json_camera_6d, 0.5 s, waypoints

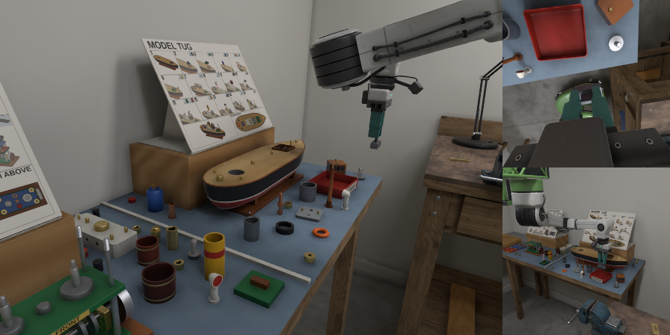R 353 -100 945, -3 95 32, 52 -26 82, 19. Base. Camera 376, 3 -95 -32
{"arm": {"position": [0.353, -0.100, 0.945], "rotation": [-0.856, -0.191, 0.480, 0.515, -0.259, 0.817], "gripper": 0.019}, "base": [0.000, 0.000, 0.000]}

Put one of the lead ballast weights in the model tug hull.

{"arm": {"position": [0.353, -0.100, 0.945], "rotation": [-0.856, -0.191, 0.480, 0.515, -0.259, 0.817], "gripper": 0.000}, "base": [0.086, 0.003, -0.002]}
